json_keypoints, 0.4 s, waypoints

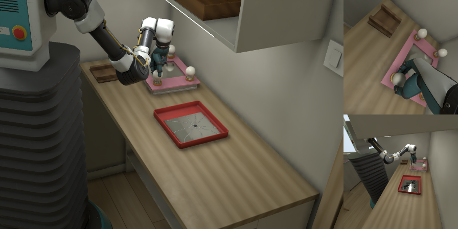R 419 -390 95, -33 -19 -93, 80 46 -38, 35, tips 15 24 124, 24 73 125, 7 74 125, -10 40 60, -21 40 54. Base. Camera -1297 -668 1033, 83 10 -55, 15 -99 6
{"arm": {"points": [458.1, -368.0, 205.8, 396.6, -403.0, 105.1, 440.8, -377.6, 84.3], "thumb": [15.2, 23.5, 123.7], "index": [24.1, 73.1, 125.0], "middle": [6.6, 74.2, 125.1], "ring": [-9.6, 40.4, 60.5], "little": [-21.2, 40.4, 54.4]}, "base": [0.0, 0.0, 0.000]}

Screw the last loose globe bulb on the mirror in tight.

{"arm": {"points": [459.2, -411.2, 206.1, 401.3, -383.5, 102.7, 435.0, -400.3, 87.4], "thumb": [17.1, 45.4, 117.6], "index": [22.1, 59.4, 122.0], "middle": [6.1, 59.6, 120.8], "ring": [-10.0, 41.4, 56.5], "little": [-21.1, 40.6, 51.8]}, "base": [0.1, 0.0, 0.000]}
